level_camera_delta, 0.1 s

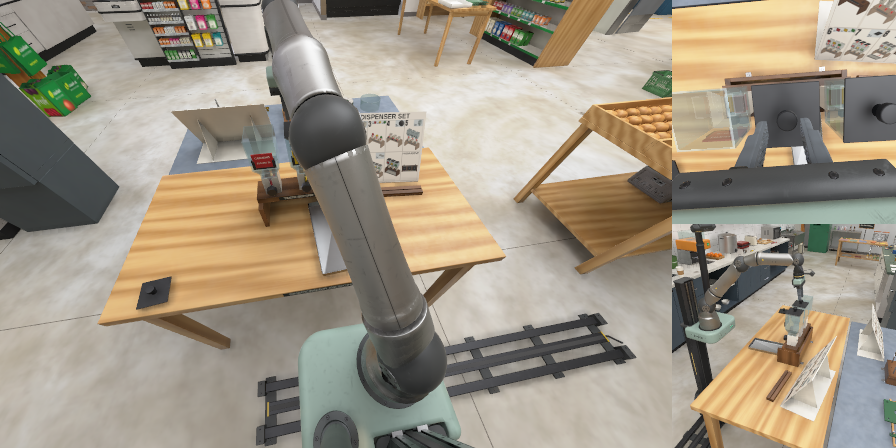R -118 327 646, -3 98 17, 98 0 18, 36. Base. Camera 741, 0 80 60, 100 0 0

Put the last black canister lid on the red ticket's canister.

R477500472499490500500 B500500500
